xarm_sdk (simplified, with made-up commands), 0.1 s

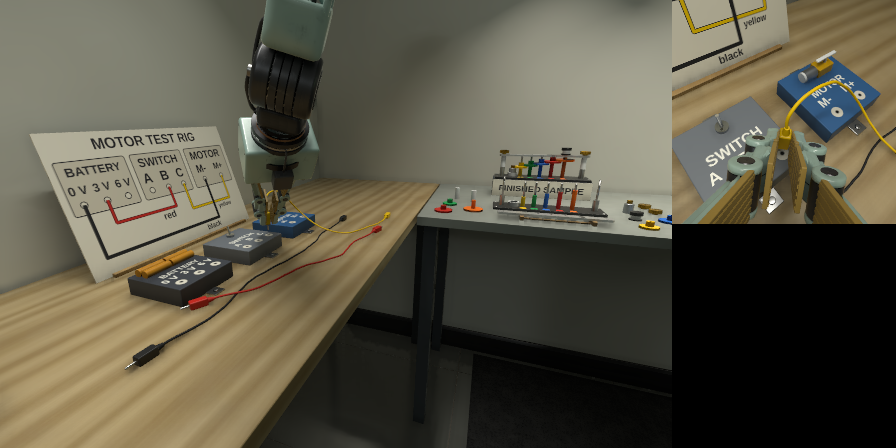R 947 -455 89, 47 -51 -72, -73 -68 0, 12. Camera 534 167 283, 36 -89 -29, -93 -37 -2
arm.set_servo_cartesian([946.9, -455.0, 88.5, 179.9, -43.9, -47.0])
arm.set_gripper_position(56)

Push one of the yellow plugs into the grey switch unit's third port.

arm.set_servo_cartesian([946.9, -456.0, 78.0, 179.6, -44.3, -46.7])
arm.set_gripper_position(1)
